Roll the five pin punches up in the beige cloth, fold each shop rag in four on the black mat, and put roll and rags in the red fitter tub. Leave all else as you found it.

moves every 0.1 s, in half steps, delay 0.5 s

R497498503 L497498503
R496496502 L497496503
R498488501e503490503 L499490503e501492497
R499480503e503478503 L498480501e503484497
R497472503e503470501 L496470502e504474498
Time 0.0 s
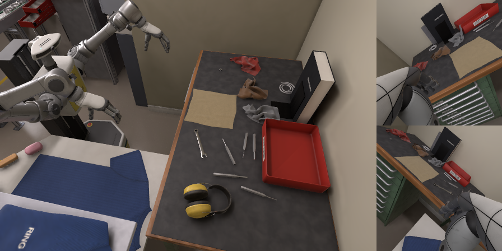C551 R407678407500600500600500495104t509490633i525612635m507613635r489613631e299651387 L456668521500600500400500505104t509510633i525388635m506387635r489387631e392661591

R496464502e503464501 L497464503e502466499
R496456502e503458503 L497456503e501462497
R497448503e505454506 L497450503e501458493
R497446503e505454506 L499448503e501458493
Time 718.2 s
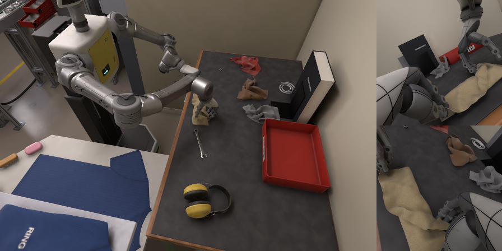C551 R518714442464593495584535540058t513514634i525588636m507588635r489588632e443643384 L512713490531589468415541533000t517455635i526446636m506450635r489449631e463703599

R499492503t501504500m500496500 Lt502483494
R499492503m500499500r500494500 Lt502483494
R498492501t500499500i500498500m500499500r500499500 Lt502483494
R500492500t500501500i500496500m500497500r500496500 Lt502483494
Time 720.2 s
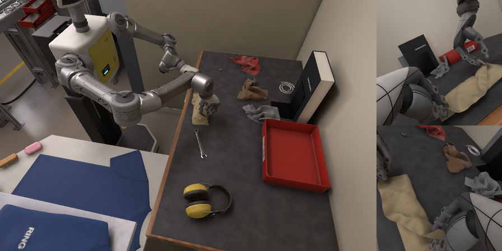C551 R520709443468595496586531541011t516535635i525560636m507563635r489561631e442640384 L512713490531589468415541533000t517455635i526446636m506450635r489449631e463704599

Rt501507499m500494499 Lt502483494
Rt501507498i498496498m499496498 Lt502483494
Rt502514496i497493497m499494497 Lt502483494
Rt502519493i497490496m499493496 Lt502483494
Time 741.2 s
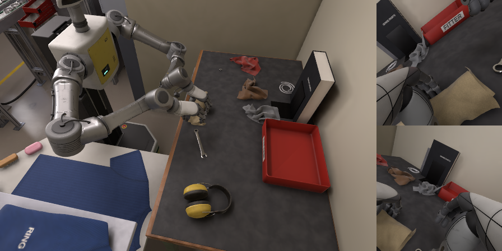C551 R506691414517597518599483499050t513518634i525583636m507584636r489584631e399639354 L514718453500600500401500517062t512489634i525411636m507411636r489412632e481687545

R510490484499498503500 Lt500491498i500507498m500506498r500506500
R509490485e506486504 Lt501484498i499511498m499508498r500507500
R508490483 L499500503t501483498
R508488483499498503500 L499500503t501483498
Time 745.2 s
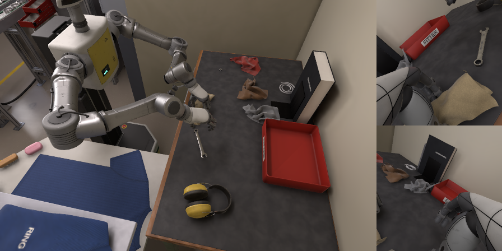C551 R514685400510598518599489504050t513518634i525583636m507584636r489584631e401632356 L514717452500600500416500554041t513483634i525425636m507426635r489430632e483684554

L496506502499520498500t501490499
L496506502499520498500t501490499
L496506500498522501500t501490499
L497506499498522501500t501490499
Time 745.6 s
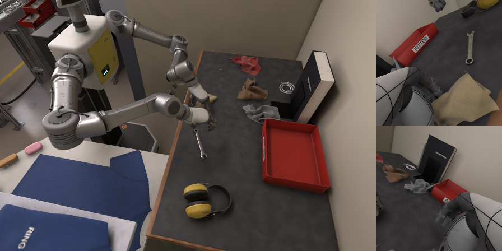C551 R514685400510598518599489504050t513518634i525583636m507584636r489584631e401632356 L514717452500600500427499569041t513483634i525425636m507426635r489431631e484682557

L497506499500522500500t501490499
L497506499500522500500t501490499
L497506497498522501500t501490499
L495506498498522501500t501490499
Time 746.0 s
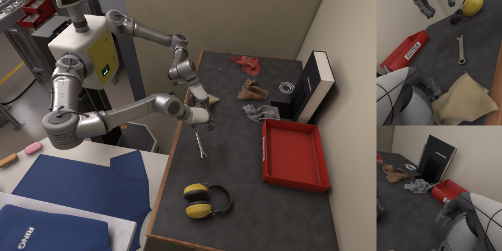C551 R514685400510598518599489504050t513518634i525583636m507584636r489584631e401632356 L513717452500600500437500578041t513483634i525425636m507426635r489431631e485681559

L494506496500520500500t501490499
L496506495500520500500t501490499
L495506494498522501500t501490499e503490497
L495506494498522501500t501489499e503490497
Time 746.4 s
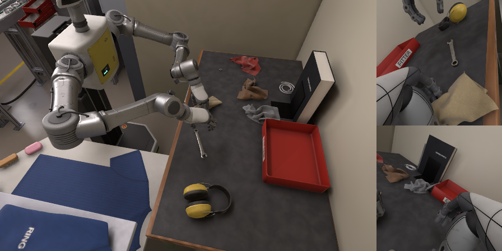C551 R514685400510598518599489504050t513518634i525583636m507584636r489584631e401632356 L513717451500600500450500587041t513484634i525425636m507426635r489431631e486679559

L495506494497522499500t501489499e502494495
L495506494497522499500t501489499
L495506494498522501500t501489499
L494506492500520500500t501489499
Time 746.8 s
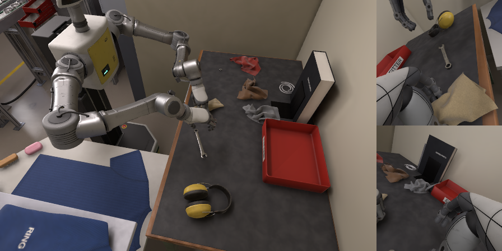C551 R514685400510598518599489504050t513518634i525583636m507584636r489584631e401632356 L512717449500600501466499594041t513484634i525426636m507426635r489431631e486676559

L494506492500520500500t501489499
L492506493498522501500t501489499
L492506493498522501500t501489499
L494506492498522501500t501489499
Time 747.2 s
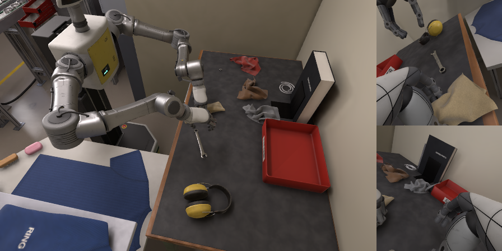C551 R514685400510598518599489504050t513518634i525583636m507584636r489584631e401632356 L512717448500600500479500598041t513484634i525426636m507426635r489431631e487674558

L495506494498520501500t501489499
L495506494498520501500t501489499
L494506492498522501500t501489499
L494506492498522501500t501489499
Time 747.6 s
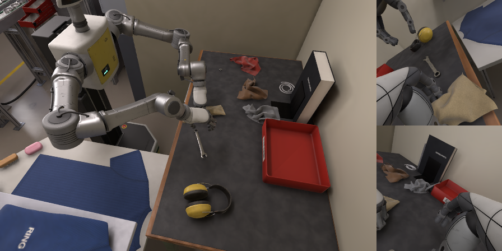C551 R514685400510598518599489504050t513518634i525583636m507584636r489584631e401632356 L511717446500600501495499600041t513484634i525426636m507427635r489431631e488672555

L495506494498518501500t501489499
L494506496498514501500t501489499
L495506498500512500500t501489499
L497506497500510500500t501489499
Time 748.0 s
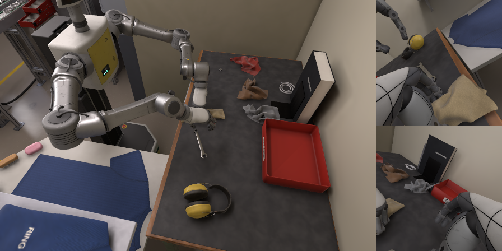C551 R514685400510598518599489504050t513518634i525583636m507584636r489584631e401632356 L510717443500600500512500599041t513484634i525426636m507427635r489431631e488670551

Lt501489499
Lt501489499
Lt501489499
Lt501489499m500503500
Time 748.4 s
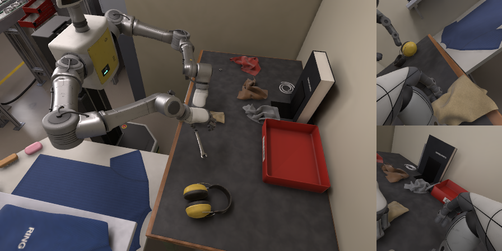C551 R514685400510598518599489504050t513518634i525583636m507584636r489584631e401632356 L510717442500600501521499598041t513484634i525426636m507427635r489431631e488670548

Lt501488499i500506499
Lt501489499
Lt501489499i500505499
Lt501489499r500502500
Lt501489499
Lt501490499
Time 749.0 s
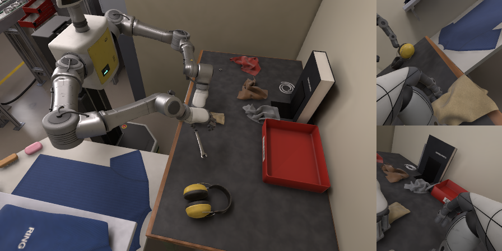C551 R514685400510598518599489504050t513518634i525583636m507584636r489584631e401632356 L510717442500600501523499597041t513484634i525426636m507427635r489431631e488670547

Lt501491499i499504499
Lm500502499
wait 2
Lt501489499i500504499
Lt501488499i500505499
Lt501488499
Lt501488499
Lt501488499
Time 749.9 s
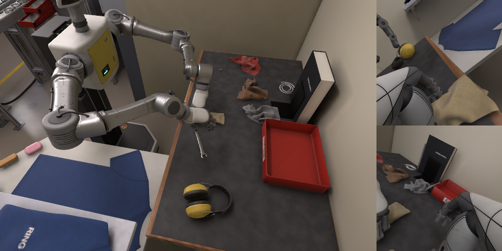C551 R514685400510598518599489504050t513518634i525583636m507584636r489584631e401632356 L510717442500600501523499597041t513484634i525427635m507427635r489432632e488670548

Lt501488499
Lt501488499
Lt501488499
Lt501488499
Lt501488499
Lt501488499
Lt501489499
Lt501489499
Lt501489499
Lt501488499
Lt501488499
Lt501488499
Lt501488499
Lt501489499
Lt501489499
Lt501489499
Lt501488499
Lt501488499
Lt501488499
Lt501488499
Lt501489499
L499498503t501489499
Lt501489499
Lt501490499
Lt501491500m500502500r500501500
Lt501492500
L499498503t501492499i500503499r500501500
Lt501491499i500504500m500504500r500502500
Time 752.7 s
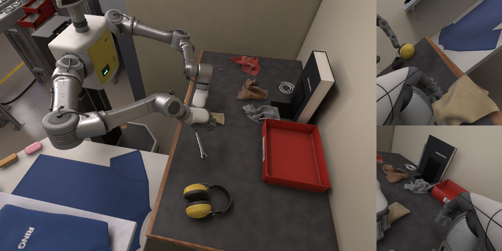C551 R514685400510598518599489504050t513518634i525583636m507584636r489584631e401632356 L510716442500600501523500597036t513481634i525429635m507428635r489432631e488669548

Lt501491499m500504499r500503500
Lt500493499i499504500
Lt501492499i499504499m499505499r500503500
Lt501492499
Lt500494500i500501500m500502500r500499500
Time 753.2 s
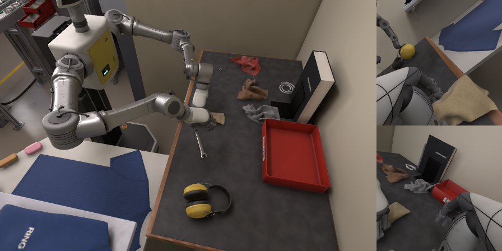C551 R514685400510598518599489504050t513518634i525583636m507584636r489584631e401632356 L510716442500600501523500597032t514478634i525430635m507428635r489433632e488669548

Lt499504500i501488501m500490500r500486501
Lt497515500i501476501m500478500r500478501
Lt497518500i500476501m500480500r500475500
Lt497517499i500482499m500484499
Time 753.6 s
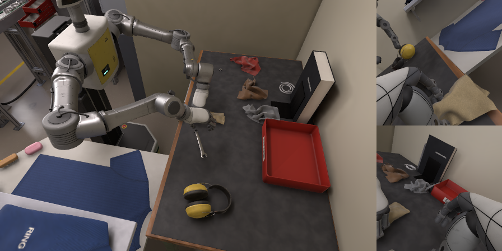C551 R514685400510598518599489504050t513518634i525583636m507584636r489584631e401632356 L510715442500600500523500597029t514476634i524433635m507430636r489436632e488669548

Lt499508499m500492499r500488499
Lt500502499r500493499
Lt500499500
hold
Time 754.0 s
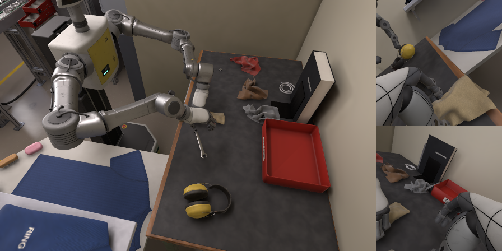C551 R514685400510598518599489504050t513518634i525583636m507584636r489584631e401632356 L510716442500600501523500597059t512488634i525413636m506412636r489416633e488669548

hold
hold
hold
L495488504
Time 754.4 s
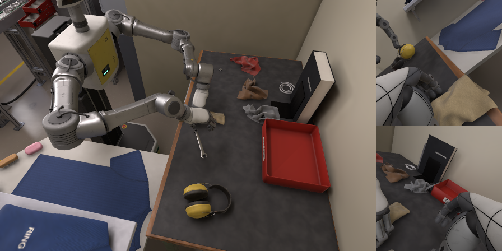C551 R514685400510598518599489504050t513518634i525583636m507584636r489584631e400632356 L510716442500600500523500597074t511495633i525405635m507404635r488404632e488669548

L496474506
L503452512
L511440519498498501500
L515450524496486502500
L519468527495474502500
L524476533493470503500
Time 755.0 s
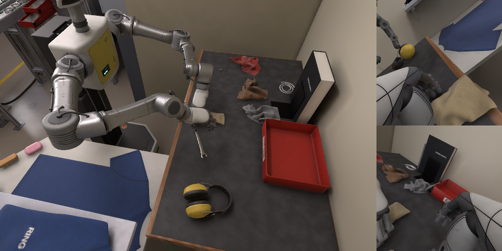C551 R514685400510598518599489504050t513518634i525583636m507584636r489584631e400632356 L510714442500600500523500597074t511494634i525404635m507404635r488403631e488668548

L531476539493468503500
L534476541493468503500
L535476543493470503500
L533474542492470502500
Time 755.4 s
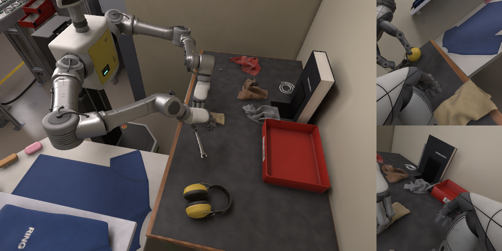C551 R514685400510598518599489504050t513518634i525583636m507584636r489584631e400632356 L513704446500600499516502599074t511494634i525404635m507404635r488403631e489664554

L533474542495470502500
L533476542495470502500e497494537
L533476544493470503500e497494537
L533476544493470503500
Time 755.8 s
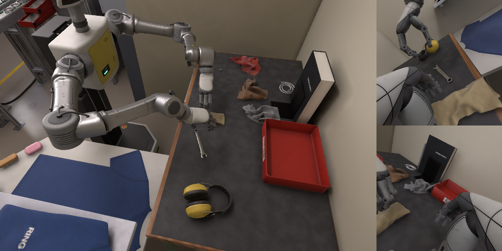C551 R514685400510598518599489504050t513518634i525583636m507584636r489584631e400632356 L521699454498600492490508599074t511494634i525404635m507404635r488403631e489664565

L533474542495468502500
L533474542495468502500
L533476542494470501500
L533476542494470501500
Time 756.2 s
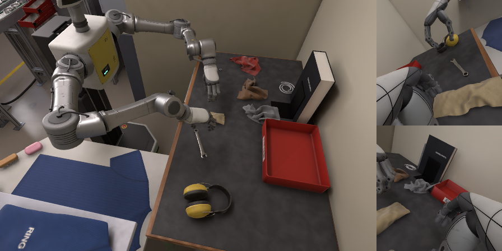C551 R514685400510598518599489504050t513518634i525583636m507584636r489584631e400632356 L528693463498599487467512594074t511494634i525404635m507404635r488403631e489663574

L533476542495470502500
L527480534495476502500
L518486525496484502500
L508492514498490501500
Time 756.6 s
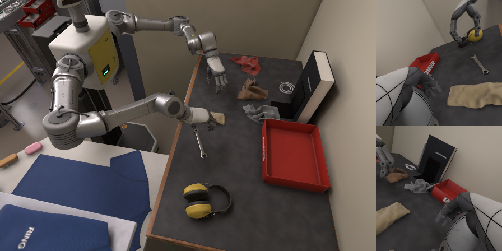C551 R514685400510598518599489504050t513518634i525583636m507584636r489584631e400632356 L536688472500598482446515582074t511494634i525404635m507404635r488403631e487663581

hold
hold
hold
hold
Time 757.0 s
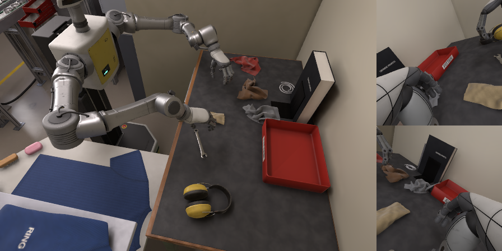C551 R514685400510598518599489504050t513518634i525583636m507584636r489584631e400632356 L542684478502598478432517571074t511494634i525404635m506404635r488403631e486663585

hold
L496498502
hold
hold
B501500500
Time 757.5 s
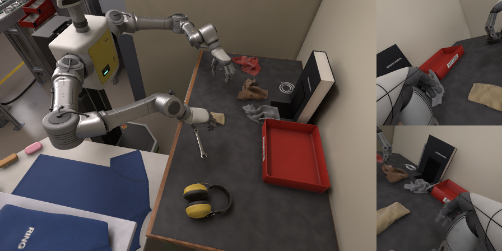C551 R514685400510598518599489504050t513518634i525583636m507584636r489584631e400632356 L543684479502597478430517569074t511494634i525404635m507404635r488403631e486663585

B507500500
B518500500
B529501500
B535501500
B537501500
B534501500
B525501500
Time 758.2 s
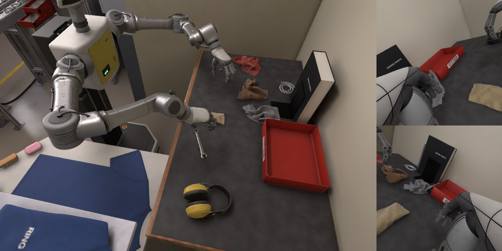C551 R516684399511598518599488504050t513518634i525583636m507584636r489584631e404632355 L545683478503597478430518569074t511494634i525404635m507404635r488403631e490663584

B513500500
hold
hold
hold
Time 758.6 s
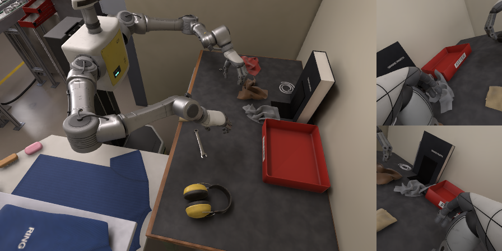C551 R533686396510598518599489504050t513518634i525583636m507584636r489584631e419632352 L562685475502598478430517569074t511494634i525404635m506404635r488403631e505663581

hold
R506502513t500501500i500498500m500499500 L509504509t500498500i500502500m500501500
R505500524t500502500r500498500 L509500520500498500500t501495500i500506500m500504500r500504500
R504498538t500507499i499496499m500498499 L512498532500494500500t501492500i500509500m500508500r500507500
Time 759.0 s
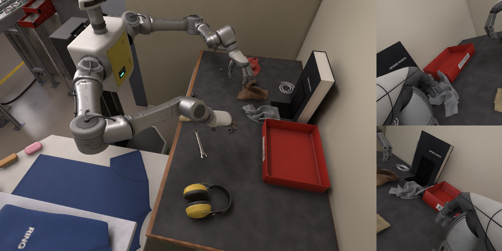C551 R535685396510598518599489504050t513518634i525583636m507584636r489584631e422632351 L564683474502597478430517569074t511494634i525404635m507404635r488403631e508663581

R506498548t500501500i500499500m500499500 L516500541501492502500t502490500i500510500m500510500r500510500
R510502559t500501500m500498500 L525504550501492502500t502490500i500506500m500511500r500511500
R514504568 L533506558501492502500t501496500i500505500m500505500r500505500
R515504572 L535506561499490503500t500497500i500504500m500504500r500505500
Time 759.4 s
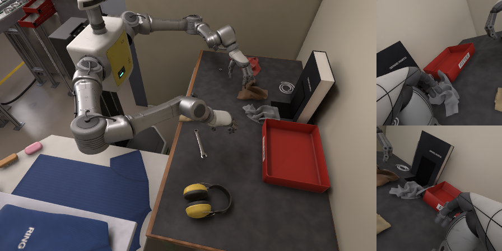C551 R536685398510598518599489504048t513518634i525582636m507583636r489584631e423633352 L566684476502598478430517569070t512492634i525406635m506405635r488404631e507663582

R515502572499500503500 L533504562500490504500t500502500i499500500m500500501
R514502573e555504530 L530504561502490504500t500496500i499502500m500502500
R513502571 L529504559501490502500t500500501i500501500
R513502571 L531504558501490502500t500499500i501500500
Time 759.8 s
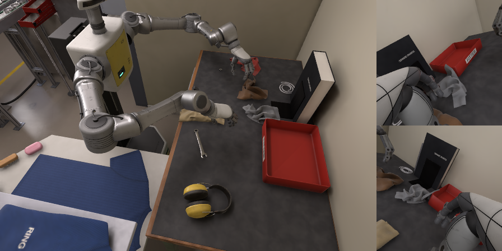C551 R538686410510598518599489504044t514521634i525581636m507582635r489582631e430635354 L571685486502598479425516565049t513482634i525416635m506417635r489416631e506663587

R513504571 L532504560501490502500t500495500i500503500m500502500
R515504570 L531504558501490502500t500499500i500500501m500501500
R515504570 L531504558501490502500m500499500
R513502571500498500500 L533504558503490501500i500499500m500499500e499488507
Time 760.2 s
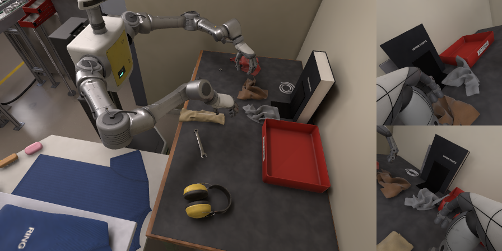C551 R542687425508598518599491504044t514521634i525581636m507581635r489582631e441637360 L578687499501598479420514559046t514480634i524418635m506418635r489418632e504662593

R513502571 L531504558501490502500
R512504569500500500500e547506545 L531502558501490502500
R514504568 L530504557501490502500
R512502560500500500500 L526504547503492501500
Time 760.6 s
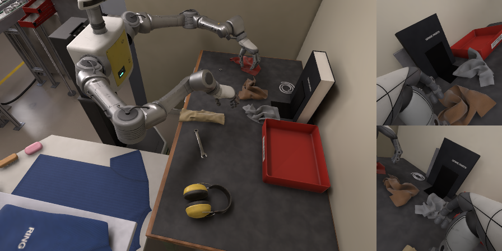C551 R546688440508598518599491504044t514521634i525581636m507581635r489582631e451640367 L586688512501598479416512553043t514479634i525419636m506419635r489418632e502662597

R509502549 L521502541503494501500
R503500536 L513500529501494502500
R500498524500500500500 L508498518
R501498511 L502498510
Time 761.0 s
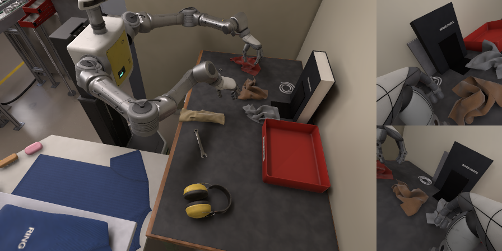C551 R549690456508598518600491505044t514521634i525581636m507581635r489582631e461641376 L593689525500598480412510547045t514480634i525419635m506419635r489418632e501660599

hold
R497498499 L497498499
hold
hold
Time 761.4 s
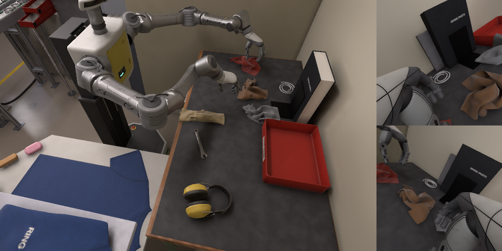C551 R551690464507598518600492505044t514521634i525581636m507581635r489582631e467642382 L597690532499598480410508543045t514480634i525419635m506419635r489418632e501660600

hold
R497498497 L497496497
R496498495 L496496495
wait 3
L499502494500494500500t501496500i500503500m500503500r500504500
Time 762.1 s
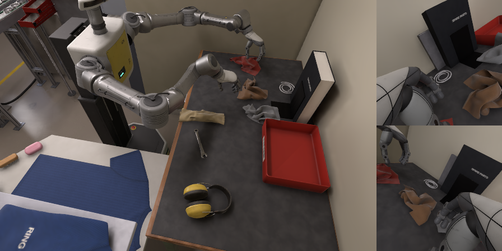C551 R551690465507598518600492505044t514521634i525581636m507581635r489582631e467643383 L598690532500598480410508543045t514480634i525419635m506419635r489418632e501660600

L502508486501488502500t501495500i500505500m500505500r500505500
L503514477499482503500t501495500m500505500r500505500
L505518472499478503500t500496500i500501500m500501500
L505520472500476504500t501492498i500504499m500502499
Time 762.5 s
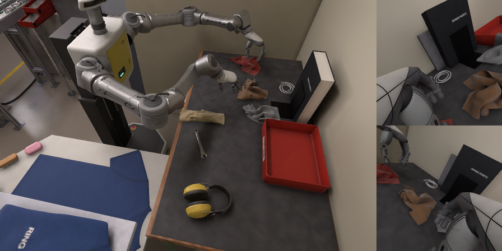C551 R551690465507598518600492505044t514521634i525581636m507581635r489582631e467643382 L598690532500598480410508543045t514480634i525419635m506419635r489418632e501660600

L506520471500476504500t500499500i500501500m500501500
L507520473499474503500t500501500
L505522472499474503500
L503520472501476502500
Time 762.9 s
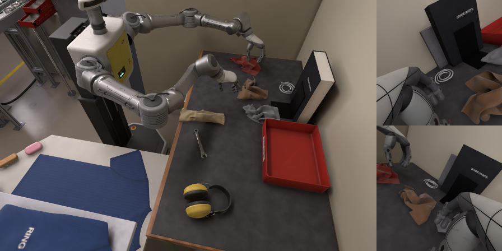C551 R551690465507598518600492505044t514521634i525581636m507581635r489582631e467643382 L599694528500598480405507531035t514475634i525423635m506423635r489423631e502662596

L505520473501476502500t500501500e512506459
L504520476500476504500e511506457
L502520479500476504500
R497500499 L500530480501484502500
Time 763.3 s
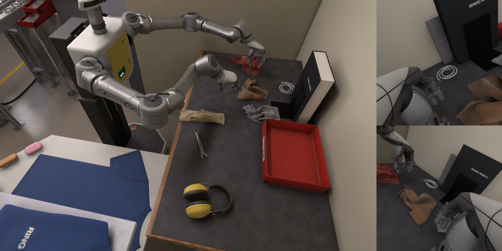C551 R551690465507598518600492505044t514521634i525581636m507581635r489582631e467643382 L601698522501598479401503513032t515473634i525424635m506424635r489424631e505665590

L503538483500492500500
L502544490500496500500
L498546495
L496538500
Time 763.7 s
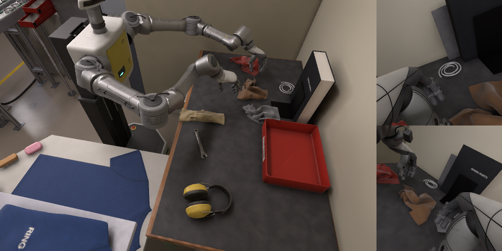C551 R551690465507598518600492505044t514521634i525581636m507581635r489582631e467642382 L603704516502598479400500493033t515474634i525424635m506424635r489424631e507667582

L497526499
L497514499
hold
hold
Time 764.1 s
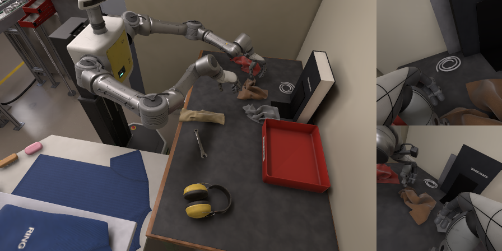C551 R551690464507598518600492505044t514521634i525581636m507581635r489582631e467642382 L603714514502598480400500490033t515474634i525424635m506424635r489424631e506672579

hold
hold
hold
L496496500t500497500i500503500m500503500r500504500
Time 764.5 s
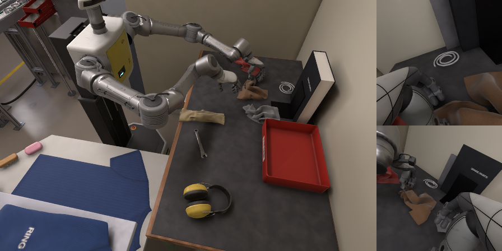C551 R551690464507598518600492505044t514521634i525581636m507581635r489582631e467642382 L603717514502598479400500490033t515474634i525424635m506424635r489424631e506674578

Lt501496500i500505500m500505500r500505500
L496496500r500505500
L496496500t501496500i500505500m500505500r500505500
L494496501i500505500m500505500r500505500
Lt500497500i500505500m500505500r500505500
L496498500t500497500i500505500m500505500r500506500
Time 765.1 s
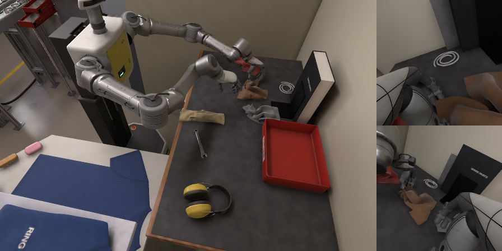C551 R551690464507598518600492505044t514521634i525581636m507581635r489582631e467642382 L603717514502598479400500490031t515473634i525426635m506426635r489425632e506674578

L495498498t501497500i500505500m500505500r500506500
L495496498t501496500i500505500m500505500r500506500
Lt501496500i500505500m500505500r500506500
L495496498t501496500i500505500m500505500r500506500
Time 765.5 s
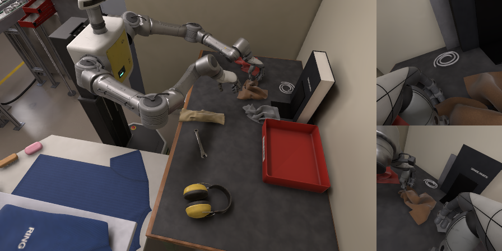C551 R551690464507598518600492505044t514521634i525581636m507581635r489582631e467642382 L603717514502598479400500490020t515469634i525432635m506432635r489432632e506674579

L493496499t501496500i500505500m500505500r500506500
Li500506500m500505500r500506500
Lt501496501i500506500m500505500r500505500
Li500506499m500505500
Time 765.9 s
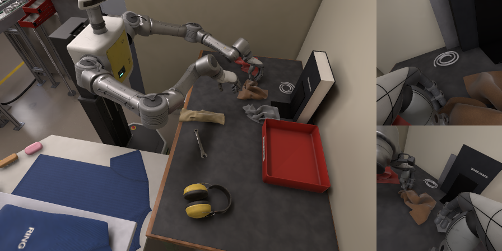C551 R551690464507598518600492505044t514521634i525581636m507581635r489582631e467642382 L602717514502598479400500490010t516465634i525438636m506438635r489439632e506674579

Lt501495500
Lt501493500m500503500
Lt501492499
Lt501492497i498505498m500503498
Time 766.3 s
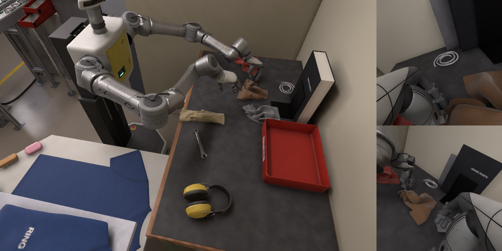C551 R551690465507598518600492505044t514521634i525581636m507581635r489582631e467642382 L602716514502598479400500490000t517460634i525444636m506444636r489446632e505675580

Lt502483493i497510496m500506496
Lt503475490i496514494m499509495
Lt503472489i496515494
Lt503473489
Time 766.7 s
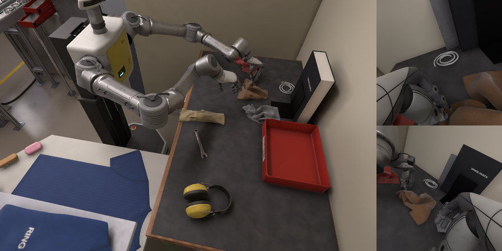C551 R551690464507598518600492505044t514521634i525581636m507581635r489582631e467642382 L602716514502598479400500490000t517459636i526446636m507447637r489448632e505674580

Lt503474490i494514494
Lt503474490
L498494501t503474489i493512495
L496486502497502499500t503474489
